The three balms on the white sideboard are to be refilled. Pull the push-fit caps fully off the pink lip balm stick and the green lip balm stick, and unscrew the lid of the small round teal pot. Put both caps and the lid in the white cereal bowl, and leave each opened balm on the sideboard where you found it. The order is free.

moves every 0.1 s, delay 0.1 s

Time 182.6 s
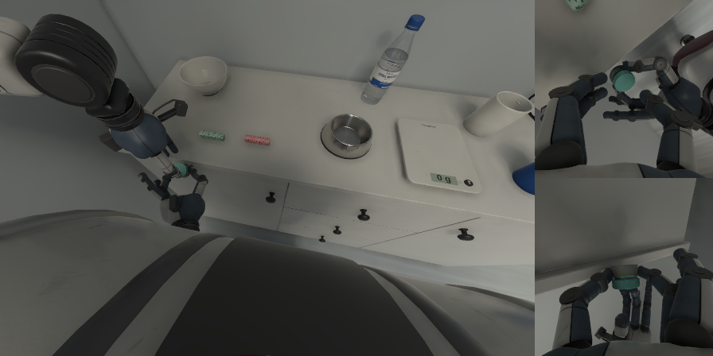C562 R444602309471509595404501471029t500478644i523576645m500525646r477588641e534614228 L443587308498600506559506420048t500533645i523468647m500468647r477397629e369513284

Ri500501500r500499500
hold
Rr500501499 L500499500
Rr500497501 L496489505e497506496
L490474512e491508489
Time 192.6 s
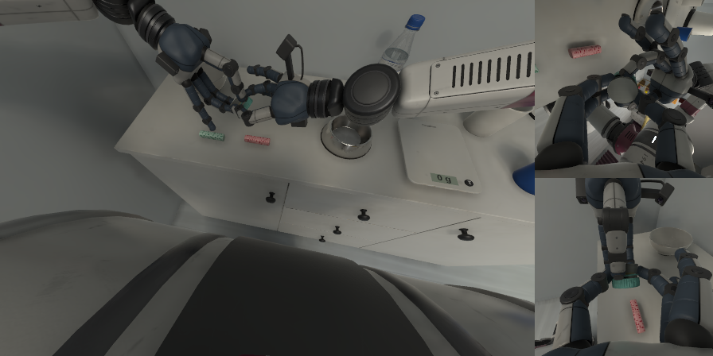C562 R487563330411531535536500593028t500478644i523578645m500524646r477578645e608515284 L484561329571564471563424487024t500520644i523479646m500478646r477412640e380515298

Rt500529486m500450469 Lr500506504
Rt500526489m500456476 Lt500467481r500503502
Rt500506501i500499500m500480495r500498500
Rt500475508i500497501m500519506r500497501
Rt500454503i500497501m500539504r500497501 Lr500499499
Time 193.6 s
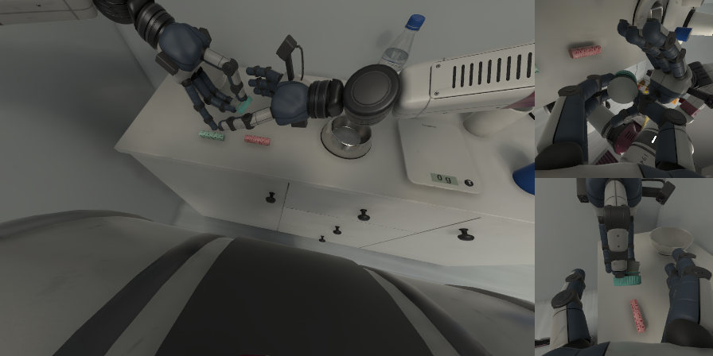C562 R488563329411531534536500593124t500429647i523575646m500571648r477575646e608515284 L484561329571564471563424487023t500519643i523479646m500478646r477416643e379515298

R502501500t500507498i500488500m500490499r500489500 L493494504501500499500t500473487i500527488m500525490r500503501
R505503498t500509499i500488500m500489500r500488500 L485486509502500498500t500477490i500523490m500522492r500503501
R507504497t500509499i500489500m500489500r500489500 L486486508507503495500r500504501
R509504497t500507500i500489500m500488500r500489500 L494492505515507491500r500503501
R510505496t500506500i500488500m500489500r500489500 L498498503519508488500
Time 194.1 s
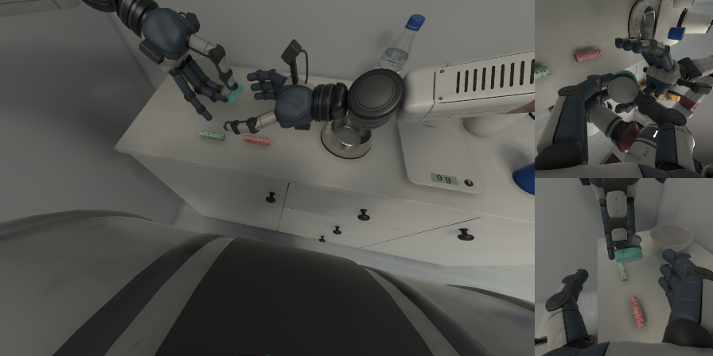C562 R490564329411531535536500593105t500437645i523561647m500560647r477561647e610516283 L479557332574562474558422479024t500520644i523479646m500478646r477422645e377515295

R511505495t500506500i500488500m500489500r500489500 L499498502519508487500t500473487i500526489m500524491e488517490
R512503495t500507499i500488500m500489500r500489500 L499498502519508487500t500469484i500529487m500527489
R512500496500500501500t500507499i500488500m500488500r500489500 L499498503520508487500t500466481i500531485m500530487
R511497497499501504500t500508499i500488500m500488500r500489500 L499497504520508487500
R510494498498501506500t500509500i500490500m500490500r500489500 L500498503519508487500m500529487
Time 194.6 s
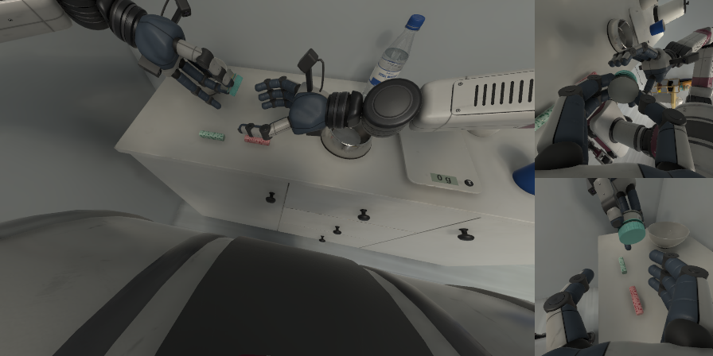C562 R495565327411531535536500593081t500445645i523544647m500544647r477545647e616519278 L479555334583552483536424446023t500520644i523480646m500479646r477423645e371522290

R510491498498501506500t500510500i500495500m500495500r500495500 L500499503519508487500
R510490498499501506500t500511500i500497500m500497500r500495500 L500498503520508487500
R510490498499501506500t500510500i500498500m500498500 L500498503520508487500
R510490499498502507500t500502500r500498500 L501499503519508487500
R509489499498502507500t500512499i500492499m500492499r500492499 L501500503519509487500
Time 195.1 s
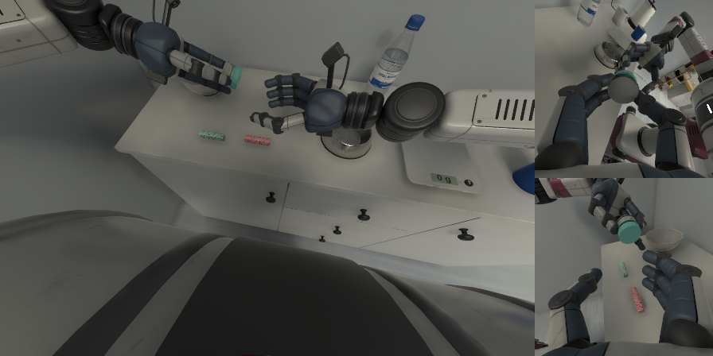C562 R502560325409521536539508592058t500459645i523535647m500535647r477535647e624528272 L479554336592535486507447416023t500520644i523480646m500479646r477423645e369528288

R509489498499501506500t500505500i500499500m500499500r500499500 L500500502520509487500
R509490498499501506500t500511498i500496499m500496499r500495499 L501499502520508487500
R508490499498501507500t500501500i500503500m500503500r500503500 L502499502519508487500
R505491500498501508500t500499500 L502500502519508487500
R502491501498501508500 L502500501520508487500
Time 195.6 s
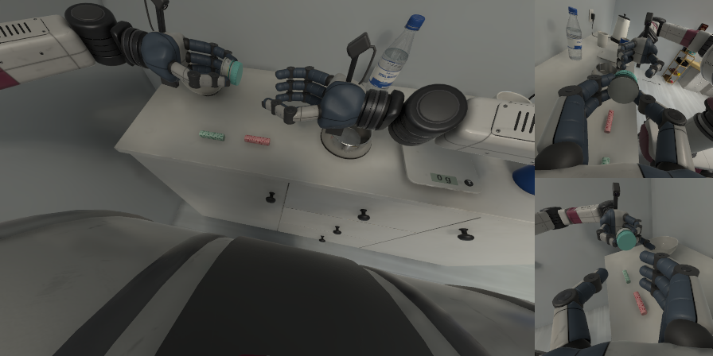C562 R506554325408511538539516591047t500467644i523532646m500532646r477532646e629537265 L480553337596519480484481403023t500520644i523480646m500479646r477423645e370533289

R497492502499501507500 L503500500520508487500e507514508
R492492504499502506500 L503500500520508487500
R489495505498502506500 L503501500519508487500
R488496505499501505500 L503501500519508487500
R489498504499501504500 L503501499517507488500
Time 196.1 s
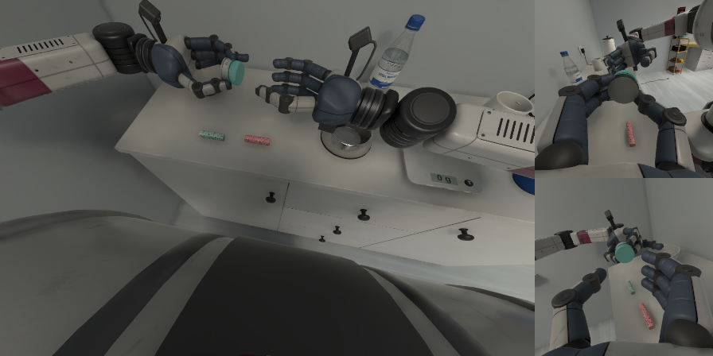C562 R504550326408502540540522589051t500465645i523533646m500533646r477534646e627545266 L481553337596506471471519406023t500520644i523480646m500479646r477423645e374540293

R491498504499501503500 L502500500514506491500
R492498502499500503500 L501500500509504495500
R494499502500500502500 Lt500470485i500528487m500526489r500501501
R496499501 Lt500475489i500524490m500522492r500502501
R498500501500500501500 Lt500477489i500523490m500520492r500501500
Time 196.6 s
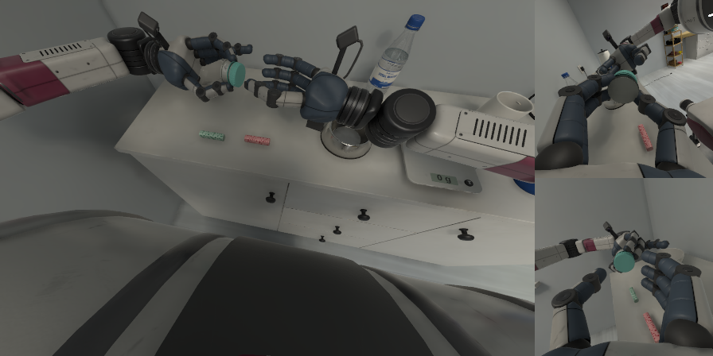C562 R499549328409497541539526588051t500465645i523533646m500533646r477534646e623549270 L482553336593500463467542416023t500520644i523480646m500479646r477423645e377543297

L500500500500500500500
hold
R500499500
R494498503
R486497507
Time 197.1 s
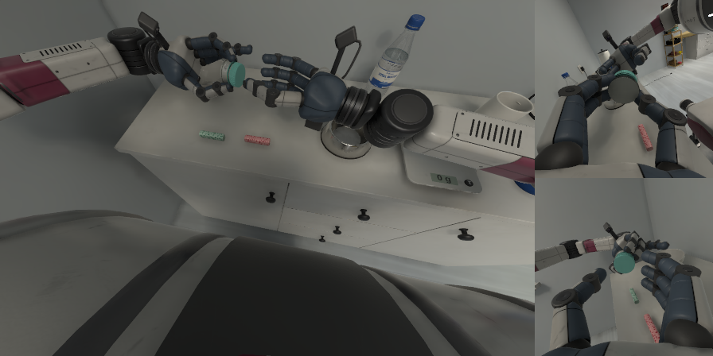C562 R498549328409497541539526588051t500465645i523533646m500533646r477534646e623550270 L482553336593500463467542416024t500521644i523480646m500479646r477424645e377543297

R483497509 L500500500
R484498508
R491499505
R496500501 L500500500
hold
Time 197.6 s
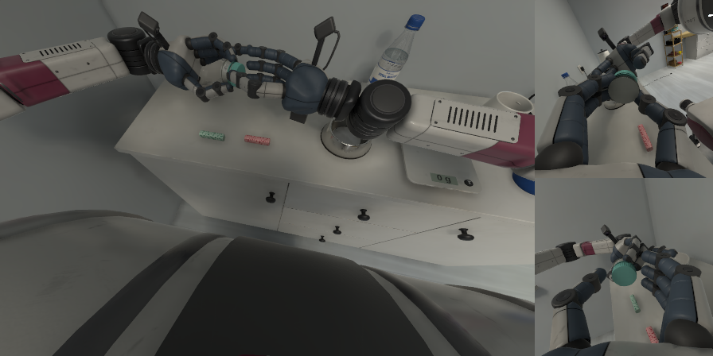C562 R491548332409497541539526588051t500465645i523533646m500533646r477534646e617548277 L482553336593500463467542416024t500521644i523480646m500479646r477424645e377543297

Rt500502500i500498500m500498500r500498500
Rt500505500i500495500m500495500r500495500
hold
Rt500505500i500495500m500495500r500495500
Rt500505500i500495500m500495500r500495500
Rt500505500i500495500m500495500r500495500
